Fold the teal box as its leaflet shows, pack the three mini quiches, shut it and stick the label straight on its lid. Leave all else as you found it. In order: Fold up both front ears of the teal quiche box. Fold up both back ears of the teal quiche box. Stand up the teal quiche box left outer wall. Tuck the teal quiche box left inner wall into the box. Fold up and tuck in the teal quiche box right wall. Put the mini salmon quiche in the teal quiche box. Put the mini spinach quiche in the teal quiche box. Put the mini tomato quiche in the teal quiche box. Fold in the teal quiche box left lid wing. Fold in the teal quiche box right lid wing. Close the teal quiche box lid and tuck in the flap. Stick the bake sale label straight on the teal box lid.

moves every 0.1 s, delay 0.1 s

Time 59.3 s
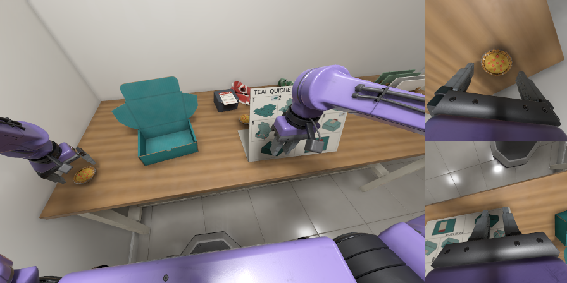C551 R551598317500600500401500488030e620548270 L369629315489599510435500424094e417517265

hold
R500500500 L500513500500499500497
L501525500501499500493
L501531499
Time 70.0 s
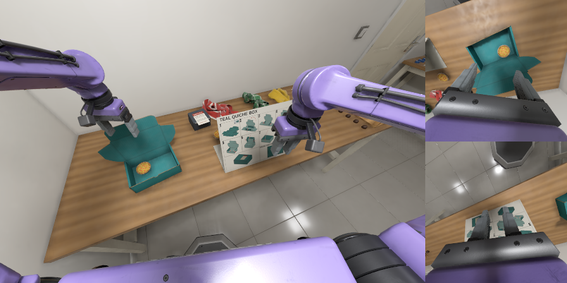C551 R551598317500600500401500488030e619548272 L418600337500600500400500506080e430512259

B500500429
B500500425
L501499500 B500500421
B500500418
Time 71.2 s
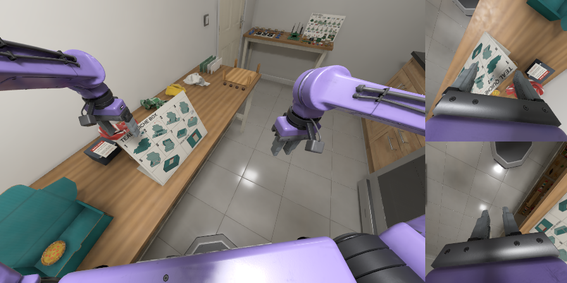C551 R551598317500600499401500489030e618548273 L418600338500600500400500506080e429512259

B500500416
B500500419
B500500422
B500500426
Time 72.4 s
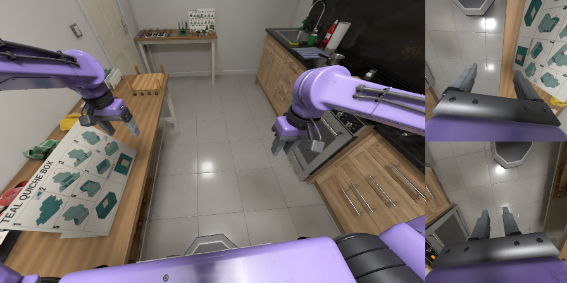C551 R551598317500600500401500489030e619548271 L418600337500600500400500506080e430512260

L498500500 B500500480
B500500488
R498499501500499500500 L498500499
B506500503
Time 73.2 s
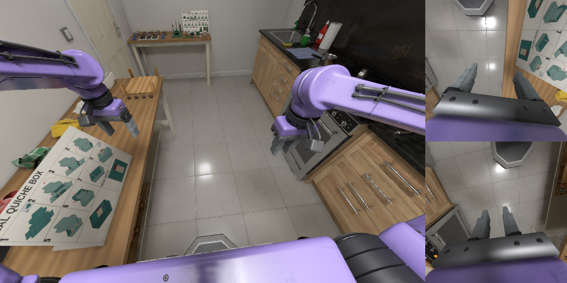C551 R551598318500600500401500488030e620548268 L418599338500600501400500506080e430512261

R498502505 B560502547
R498501502 B565503552
B568503554
L499500499 B568503554
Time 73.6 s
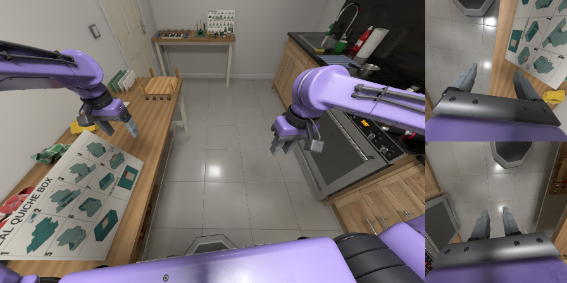C551 R551598317500600500401500488030e621548264 L418600337500600500400500506080e431512258

L499500499 B565503552
B560503548
B552502542
B543502533
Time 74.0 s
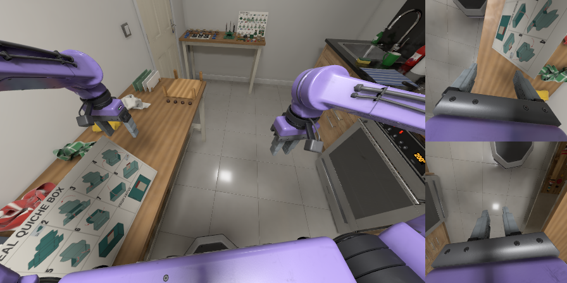C551 R551598317500600499401500488030e620548264 L418600337501600500400501506080e431512258

B531501524
B518501514
R502499496 L502498497
hold
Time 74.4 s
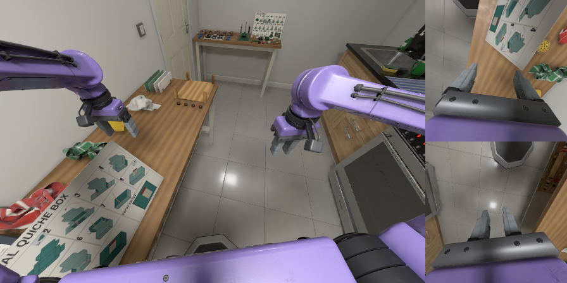C551 R551598317500600499401500488030e620548268 L418600337501600499400501506080e430512259

hold
hold
hold
hold
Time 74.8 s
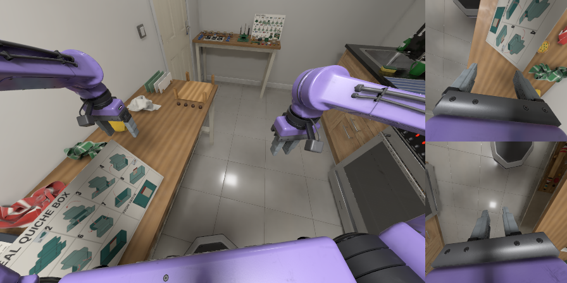C551 R551598318500600500401500488030e619548271 L418599337500600500400500506080e430512261

hold
hold
hold
hold
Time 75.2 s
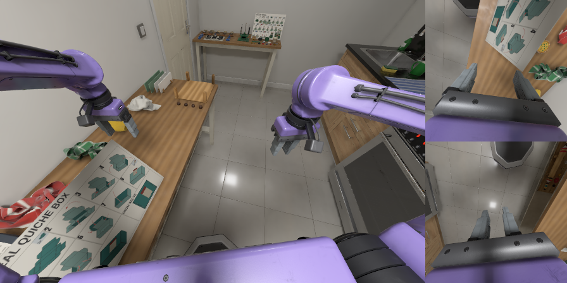C551 R551598317500600500401500488030e620548270 L418600337500600500400500506080e430512261

hold
L484500499
L468499496
L450499493
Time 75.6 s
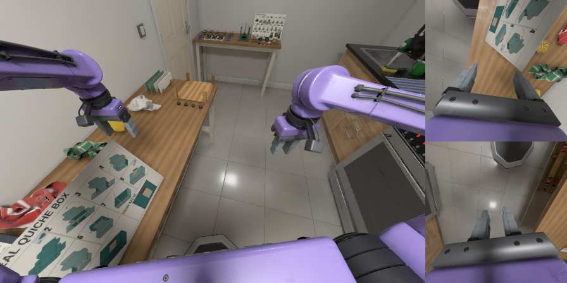C551 R551598317500600499401500488030e619548270 L416600337500600500400500506080e429512260

L437499492
L427500491
L420500491500501500500
L414502490501505500500
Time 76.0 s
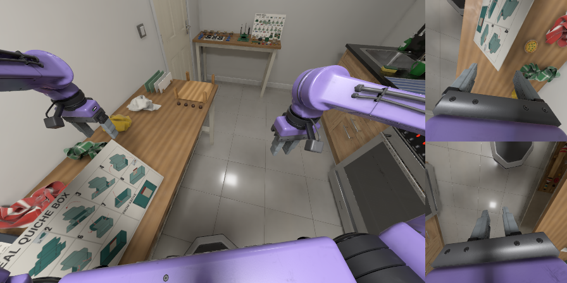C551 R551598317500600500401500488030e620548270 L398599335501600500400501506080e421513260

L410506490503510499505
L407516489505514499500
L409528489506516499504
L421549490506517499500
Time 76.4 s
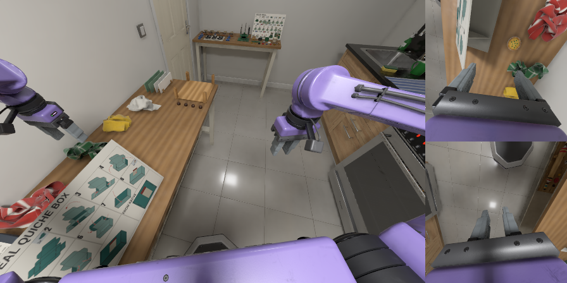C551 R551598317500600500401500488030e619548270 L370601332503600503401502516088e406518259

L436567492506518499503
L457582494506518499500
L474589497506518499503
L488591498506518499500
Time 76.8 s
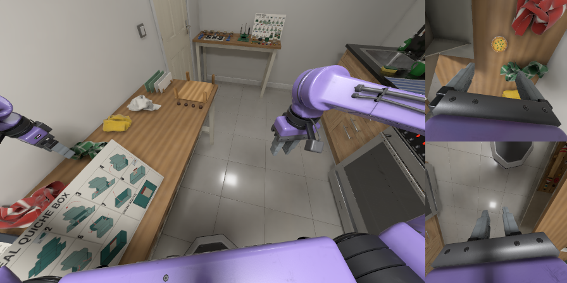C551 R551598317500600500401500488030e620548270 L351621329506600508406503534094e390530260

L497589499506518499500
L502584500507518498500
L504577501507517498500
L504568501506516498500
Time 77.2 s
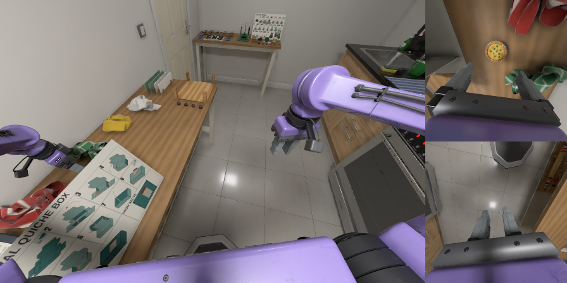C551 R551598317500600500401500488030e620548270 L349648329510599512414502552094e380544262

L504558500505513499500
L503540500
L502523500503505500500
L501509501502502500500
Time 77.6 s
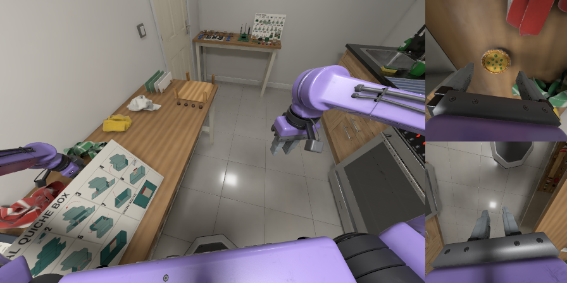C551 R551598317500600500401500488030e620548270 L350665329513598515422501562094e375557264

hold
hold
hold
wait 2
L503512501500500500497
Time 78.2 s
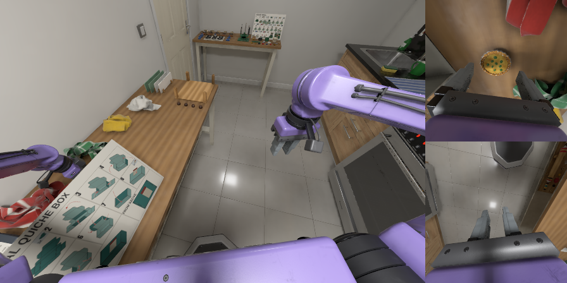C551 R551598317500600500401500488030e620548270 L350666329513598516423500563094e374558264

L504523501500500500493
L504529501
L502527500500500500496
L501519501
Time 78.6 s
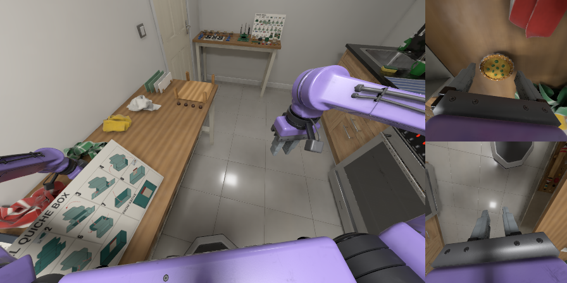C551 R551598317500600500401500488030e620548270 L351673329513598516423500563083e374562266

L500512499500500500481
L500505500
hold
hold
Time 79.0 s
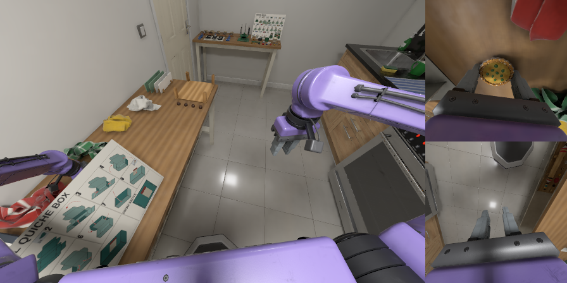C551 R551598317500600500401500488030e619548270 L351676330513598516423500563067e374565268

hold
hold
L500501499
L498489497
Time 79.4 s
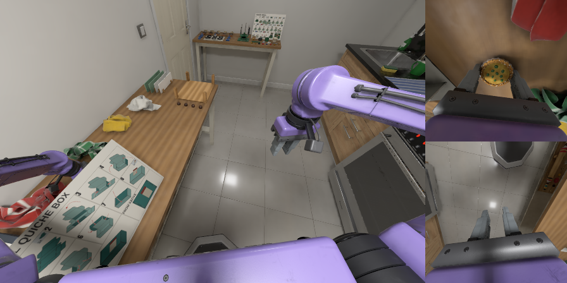C551 R551598317500600500401500488030e620548270 L351676330513598516423500563065e374565268

L496475495
L494459494
L494449492
L494447491
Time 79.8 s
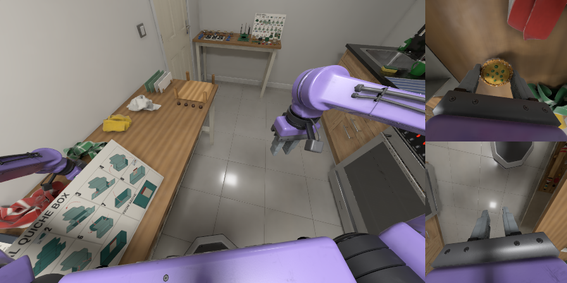C551 R551598317500600499401500488030e620548270 L350669328513598516423500563065e374561265

L493451489500499500500
L491463481499494500500
L488474470499488500500
L484482458499477500500
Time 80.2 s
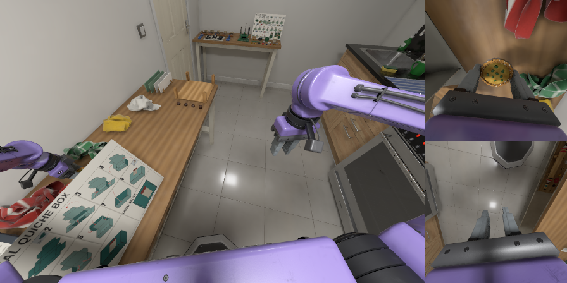C551 R551598317500600499401500488030e620548270 L348655324512598517421500561065e374551258

L481484449500467500500
L479484441500460499500
L477483435500456499500e518462476
L475482429500455499500e525460486
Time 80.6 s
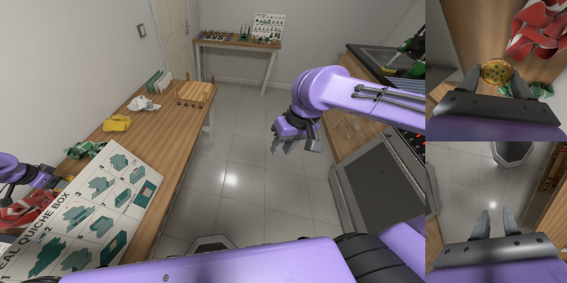C551 R551598317500600499401500488030e620548270 L342650309507598520405500532065e376542249

L474480424499454500500e530460495
L473479419499454500500e532464501
L473478415499454501500e531469505
L476478410499454501500e529475508
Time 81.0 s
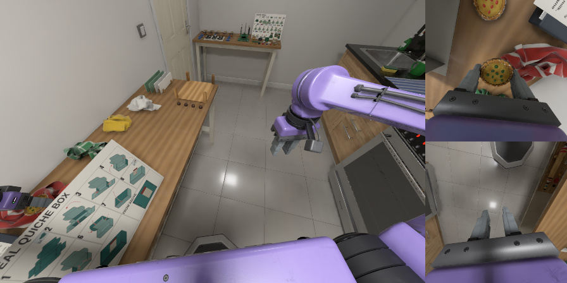C551 R551598317500600499401500488030e620548270 L335644286498598521401501485065e383530245

L482479407500454501500e527480512
L493482404500455500500e525485515
L505485403500455500500e522489519
L520491405499455500500e519494523
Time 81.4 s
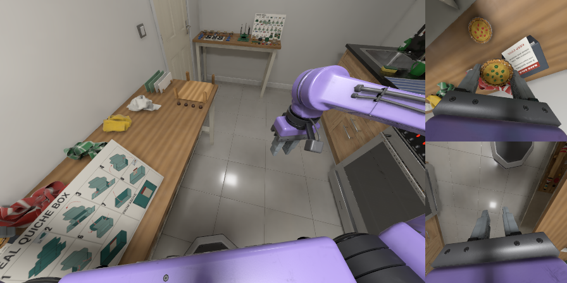C551 R551598317500600500401500488030e620548270 L330638258488598517420501440065e392523247

L534497408499455500500e515497522
L544505412499455500500e508501518
L549511415499455500500e499505511
L551517418499459500500e488511504
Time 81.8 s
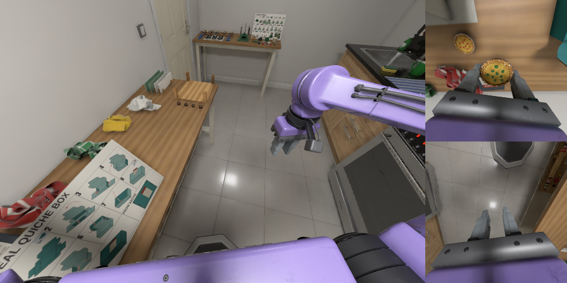C551 R551598317500600500401500488030e620548270 L339638230482598510457501410065e397521253

L548521420499464500500e477516497
L538521420499475500500e465525490
L523518419e457531479
L504513422e455537476
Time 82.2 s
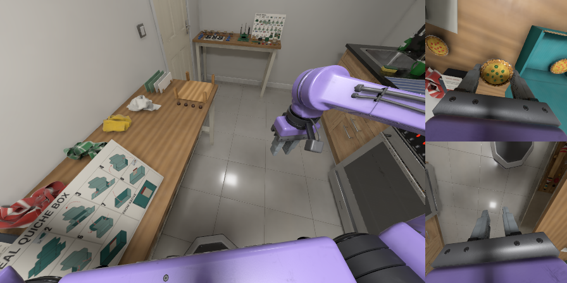C551 R551598317500600500401500488030e619548270 L353643205479598503492501400065e392525252

L487509426e457540473
L477506432e462540472
L474506439e466542475
L481512451e472539477
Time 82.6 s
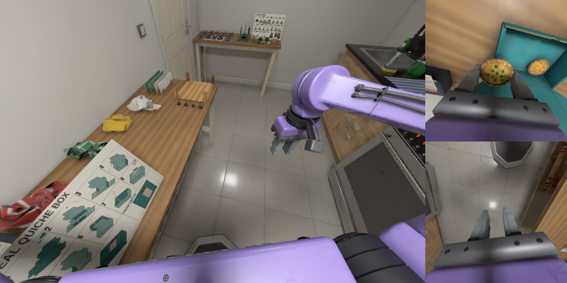C551 R551598317500600500401500488030e620548270 L350646183479598502495501400065e378536244

L490518463
L497517478
hold
hold
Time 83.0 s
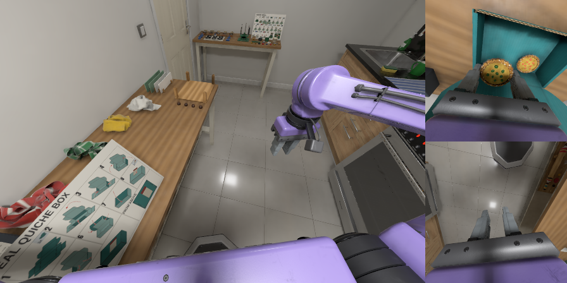C551 R551598317500600500401500488030e620548270 L347651171480598502494501400065e371547237

L500501499
hold
hold
L495502500
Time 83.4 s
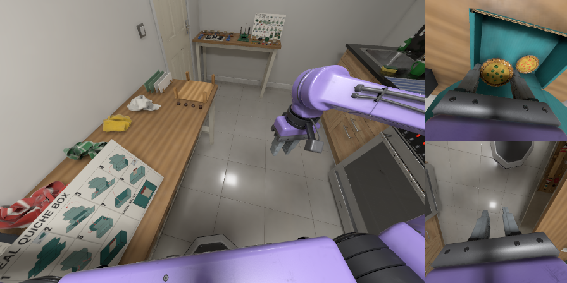C551 R551598317500600500401500488030e620548270 L347652171479598501494500400065e370548236

L490504499
L485505499
L485508499
L488521499
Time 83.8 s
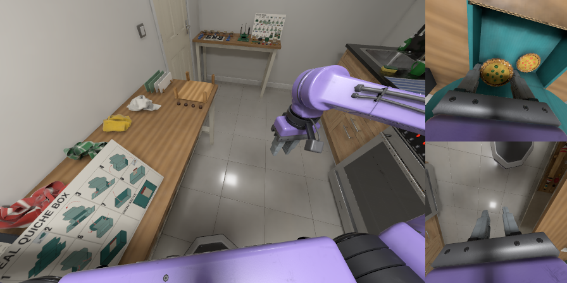C551 R551598317500600500401500488030e620548270 L344653170479598501494500400065e370549236

L493535499e490525493
L497548500e488533489
L499554500
L500548500
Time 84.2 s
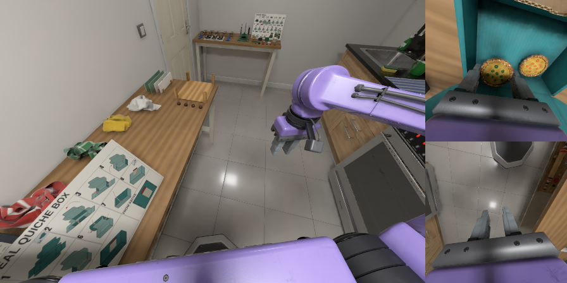C551 R551598317500600500401500488030e620548270 L341663170480598501494500400065e367555233

L501537500
L501524500
L501514500
hold
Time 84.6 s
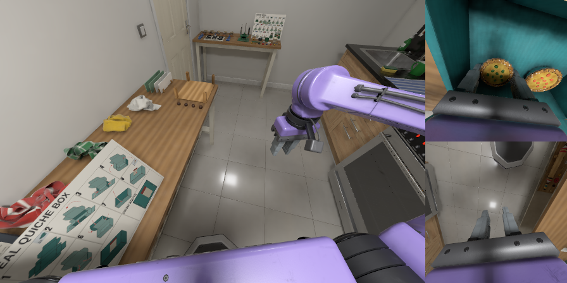C551 R551598317500600500401500488030e620548270 L341675170480598502494500400065e365563230

L500503500500499500512
hold
hold
hold
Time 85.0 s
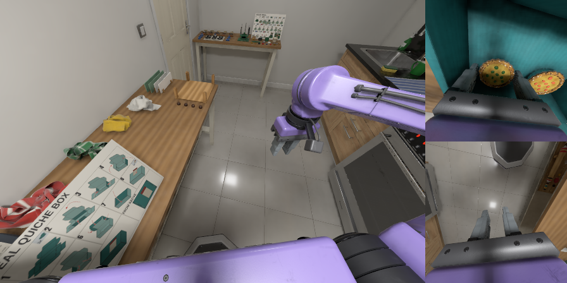C551 R551598317500600500401500488030e620548270 L341676170480598501495500400077e365564229

L500498500
L500491500
L500480500
L500463500
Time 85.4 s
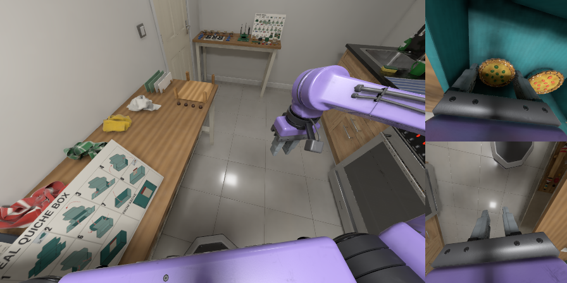C551 R551598317500600500401500488030e620548270 L341675170480598501495500400077e365564229

L501450500
L504446500
L508449501
L514454507500500500500
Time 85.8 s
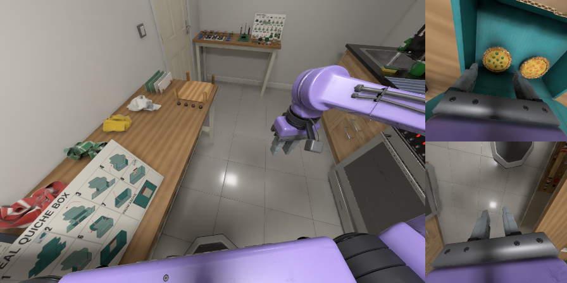C551 R551598317500600500401500488030e620548270 L342661170479598501495500400077e366557234

L519458516
L524467531
L528477546500501500500
L530486559500506500500
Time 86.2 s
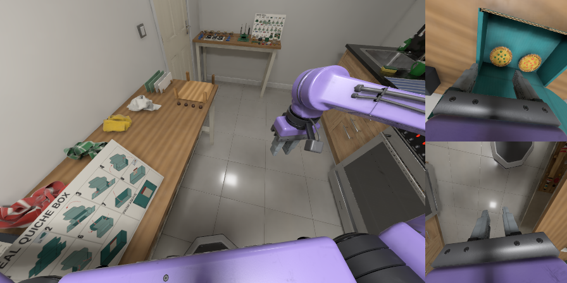C551 R551598317500600500401500488030e620548270 L347649176479598501495500400077e371548241

L527491568501512500503
L517492575502525500500
L503489580503537500500e535477539
L486485580503547500500
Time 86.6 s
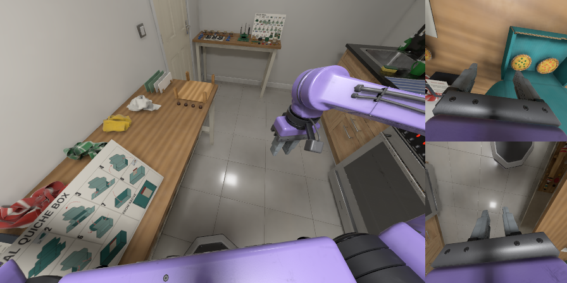C551 R551598317500600500401500488030e619548270 L354645196479598504481500402080e380537253

L473482579503551501506
L469482580503553501500
L471485582503553501503e524492521
L481491584503553501500e522495520
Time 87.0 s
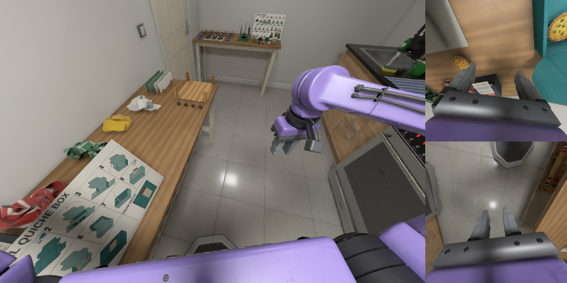C551 R551598317500600500401500488030e620548270 L347640220484597517434502425089e390532263

L492498585503553501503e520498520
L503507584504553501500e517500518
L510515579504553501500e511504516
L513528567504553501500e500512513
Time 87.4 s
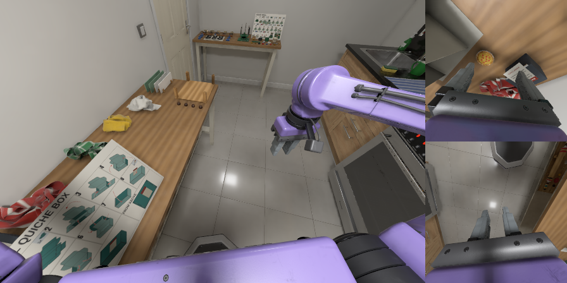C551 R551598317500600500401500488030e620548270 L345639245495597526404503471092e396531270

L512540553504553501500e488520510
L510550535504552501500e476529506
L507554520504551501500e470535503
L504552508503544501500e470536501
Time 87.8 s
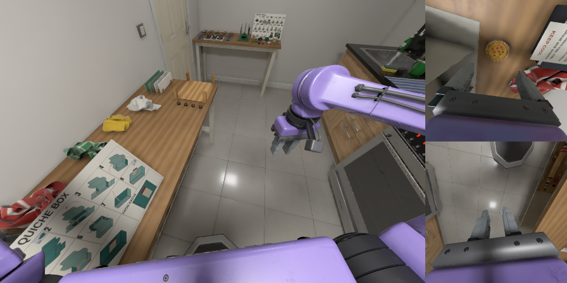C551 R551598317500600500401500488030e619548270 L348651261510596527404502527092e394536273

L503546502503535501500e474534499
L502532500502522501500
L501518499501512501500
hold
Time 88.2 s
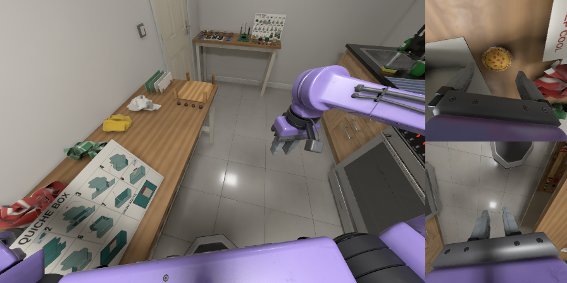C551 R551598317500600500401500488030e620548270 L349665263519595525420501560092e386547274

hold
hold
L500500500
L500502500
L501512501
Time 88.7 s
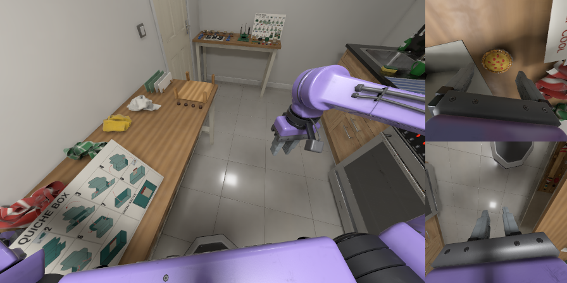C551 R551598317500600500401500488030e620548270 L349666263519595524421500562092e385548274

L501524501500500500495
L501529501
L500528500500500500496
L500520500
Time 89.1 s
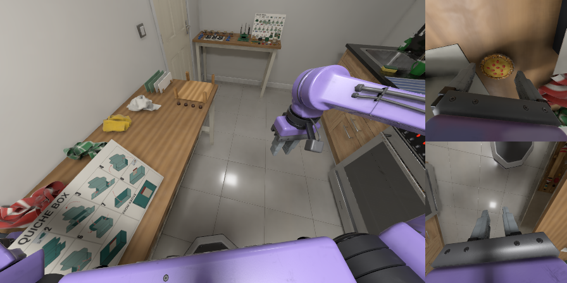C551 R551598317500600500401500488030e620548270 L349672263519595524421500562083e383551273

L500512499500500501481
hold
hold
hold
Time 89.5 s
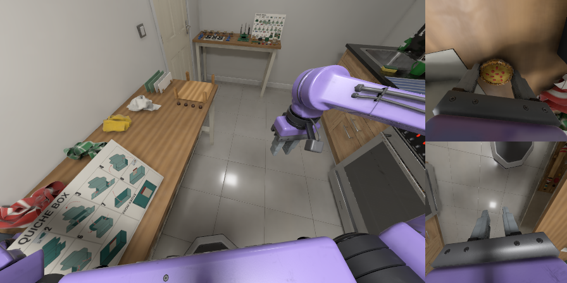C551 R551598317500600500401500488030e619548270 L349675263519595524421500562068e380554272

hold
hold
L500500500
L498489497
